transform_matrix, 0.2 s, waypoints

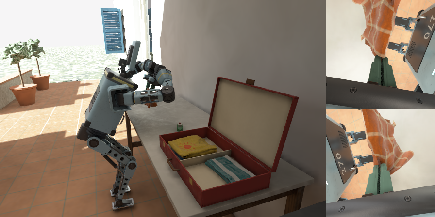R 340 -60 1068, -36 21 -91, 93 0 -37, 2. L 337 61 1069, -37 -15 -92, -93 0 37, 2. Base. Camera -104 -1736 1480, 30 90 -31, 95 -32 -3
right matrix: 0.075 0.931 -0.358 0.340 0.977 0.003 0.212 -0.060 0.198 -0.366 -0.909 1.068; gripper: 0.002
left matrix: 0.050 -0.929 -0.366 0.337 -0.989 0.004 -0.146 0.061 0.137 0.369 -0.919 1.069; gripper: 0.002
base: 0.000 0.000 0.000

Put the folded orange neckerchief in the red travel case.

right matrix: 0.074 0.931 -0.359 0.339 0.977 0.004 0.212 -0.062 0.199 -0.366 -0.909 1.068; gripper: 0.000
left matrix: 0.050 -0.929 -0.366 0.337 -0.990 0.003 -0.144 0.060 0.135 0.369 -0.920 1.069; gripper: 0.000
base: -0.001 -0.004 0.000
